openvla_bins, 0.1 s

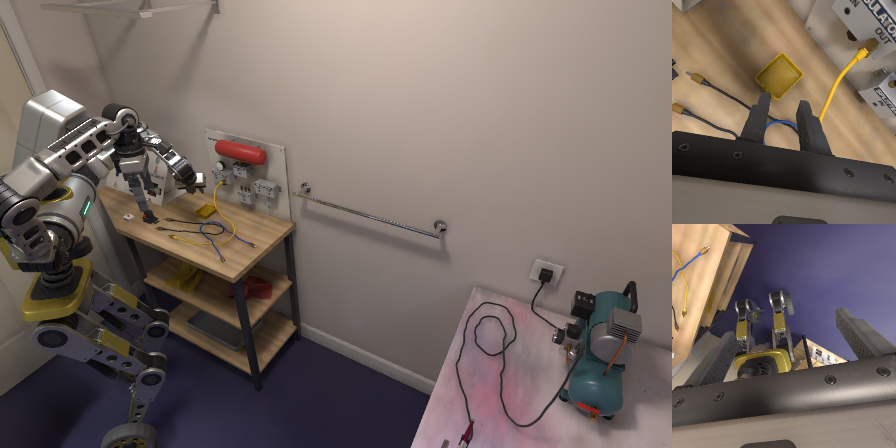R -503 -77 1040, 1 82 57, 28 55 -79, 110. L -591 -141 1672, -7 32 94, 99 -9 10, 31. Base. Camera 1784, -1 -82 -57

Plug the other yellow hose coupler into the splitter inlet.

128 128 128 128 128 128 255 120 139 125 125 111 115 71 128 128 128
